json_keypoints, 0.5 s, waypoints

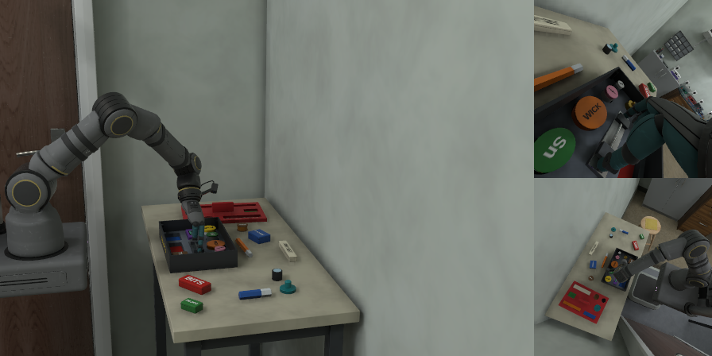R 463 59 31, -3 1 -100, 1 -100 -1, 50, tips 13 -3 105, 13 81 105, 5 38 52. Base. Camera 222 -1632 703, 24 93 -28, 97 -24 1
{"arm": {"points": [466.4, 58.4, 150.6, 462.4, 94.3, 31.0, 463.4, 24.6, 30.4], "thumb": [12.6, -3.0, 104.5], "index": [13.0, 80.6, 105.4], "middle": [5.5, 38.1, 52.2]}, "base": [0.0, 0.0, 0.000]}

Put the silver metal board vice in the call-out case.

{"arm": {"points": [466.5, 58.4, 150.4, 462.3, 95.8, 30.8, 463.3, 23.2, 30.1], "thumb": [12.9, -5.7, 104.4], "index": [12.9, 83.2, 105.3], "middle": [5.5, 38.1, 52.1]}}
